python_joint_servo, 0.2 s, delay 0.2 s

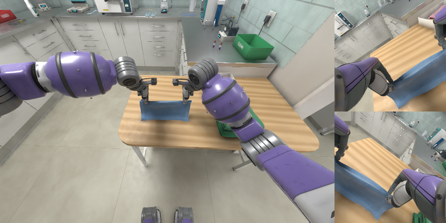R joints 66 20 -36 102 24 -99 40, 544 -88 908, -14 3 -99, 99 1 -14, 0, tips 16 39 123, 17 58 124, 7 45 63, -10 44 56. L joints 110 39 -98 102 56 -67 73, 546 103 907, -15 -4 -99, -99 -1 15, 0, tips 15 -38 123, 17 -57 124, 7 -45 63, -10 -43 56. Torso joints 435. Base. Head 0 52. Camera 160 0 1311, 62 0 -78, 0 -100 0
right.servo_j([1.149, 0.345, -0.636, 1.789, 0.424, -1.720, 0.694])
right.gripper.move(0.000)
right.move_thumb(0.016, 0.039, 0.123)
right.move_index(0.017, 0.058, 0.124)
right.move_middle(0.007, 0.045, 0.063)
right.move_ring(-0.010, 0.044, 0.056)
left.servo_j([1.926, 0.682, -1.718, 1.788, 0.986, -1.171, 1.281])
left.gripper.move(0.000)
left.move_thumb(0.015, -0.038, 0.123)
left.move_index(0.017, -0.057, 0.124)
left.move_middle(0.007, -0.045, 0.063)
left.move_ring(-0.010, -0.043, 0.056)
torso.move(0.435)
base.move(0.000, 0.000, 0.000)
head.move(-0.002, 0.902)

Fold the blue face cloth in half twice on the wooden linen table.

right.servo_j([1.083, 0.398, -0.654, 1.937, 0.267, -1.579, 0.740])
right.move_thumb(0.016, 0.050, 0.119)
right.move_index(0.018, 0.047, 0.120)
right.move_middle(0.007, 0.044, 0.063)
right.move_ring(-0.010, 0.044, 0.055)
left.servo_j([1.908, 0.733, -1.724, 1.934, 0.673, -1.182, 1.461])
left.move_thumb(0.016, -0.051, 0.119)
left.move_index(0.018, -0.044, 0.120)
left.move_ring(-0.010, -0.042, 0.056)
